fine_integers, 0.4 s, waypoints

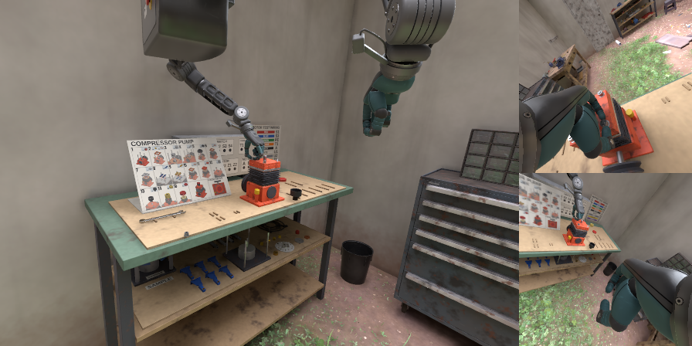R 295 -379 382, 0 1 -100, 65 76 0, 7, tips 17 31 106, 18 62 107, 7 44 74, -10 40 66. L 376 287 197, -1 1 -100, -40 92 1, 6, tips 18 -32 106, 18 -62 108, 6 -43 74, -10 -40 65. Base. Camera -175 -735 425, 49 84 -24, 87 -49 6
29482,-37879,38174,-10821,-29444,-85,663,1732,3132,10592,1825,6217,10729,656,4373,7391,-985,4038,6565,37628,28670,19721,6440,-30650,-207,626,1795,-3156,10627,1796,-6236,10792,647,-4328,7351,-986,-4044,6539,0,0,0

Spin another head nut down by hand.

29506,-37895,38189,-10824,-29449,-75,613,1743,3137,10591,1825,6168,10721,655,4366,7328,-987,4037,6575,37557,28592,19766,13645,-28158,-44,622,1794,-3178,10617,1767,-6132,10779,645,-4345,7327,-984,-4047,6499,-6,1,2
